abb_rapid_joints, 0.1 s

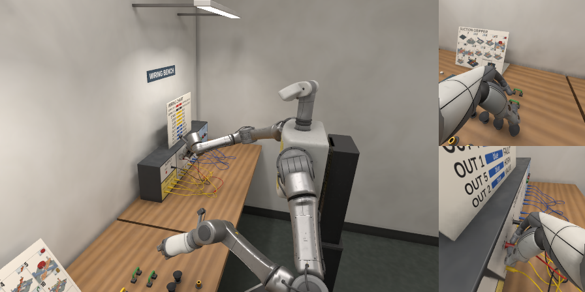R joints 48 51 -56 86 29 -84 150, 775 -415 163, 55 13 -83, -3 -98 -17, 1, tips 18 38 122, 19 62 123, 7 48 67, -11 47 60. L joints -18 52 -1 136 26 -57 84, 483 396 184, 34 -49 -80, -82 -57 0, 12, tips 17 -31 122, 18 -71 123, 7 -46 80, -11 -43 71. Torso joints 804. Base. Camera 116 1146 932, 23 -90 -37, -97 -26 2
T_ROB_R: MoveAbsJ [48.1,51.2,-56.0,85.5,28.6,-83.7,150.2], vmax, fine, tool0;
T_ROB_R: g_MoveTo 0.5;
T_ROB_R: Set_thumb [17.7,38.4,121.8];
T_ROB_R: Set_index [19.0,61.9,122.8];
T_ROB_R: Set_middle [7.0,48.3,67.3];
T_ROB_R: Set_ring [-11.3,46.9,60.2];
T_ROB_L: MoveAbsJ [-18.2,52.4,-0.8,136.4,25.7,-57.3,84.0], vmax, fine, tool0;
T_ROB_L: g_MoveTo 11.5;
T_ROB_L: Set_thumb [16.5,-31.0,121.7];
T_ROB_L: Set_index [17.8,-71.2,123.1];
T_ROB_L: Set_middle [6.8,-46.4,80.0];
T_ROB_L: Set_ring [-11.1,-43.5,71.1];
Set_torso [803.9];
Set_base [0.0,0.0,0.0];

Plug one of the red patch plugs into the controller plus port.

T_ROB_R: MoveAbsJ [47.9,51.2,-55.8,85.8,28.6,-83.9,150.0], vmax, fine, tool0;
T_ROB_R: g_MoveTo 1.6;
T_ROB_R: Set_thumb [17.7,37.4,121.8];
T_ROB_R: Set_index [19.0,63.0,122.8];
T_ROB_R: Set_middle [7.0,48.3,67.8];
T_ROB_R: Set_ring [-11.2,46.9,60.2];
T_ROB_L: MoveAbsJ [-18.3,52.4,-0.7,136.5,25.7,-57.3,84.0], vmax, fine, tool0;
T_ROB_L: g_MoveTo 11.1;
T_ROB_L: Set_thumb [16.7,-31.0,121.7];
T_ROB_L: Set_index [17.8,-70.6,123.0];
T_ROB_L: Set_middle [6.7,-46.6,80.3];
T_ROB_L: Set_ring [-11.1,-43.3,70.5];
Set_base [-0.2,0.1,0.0];
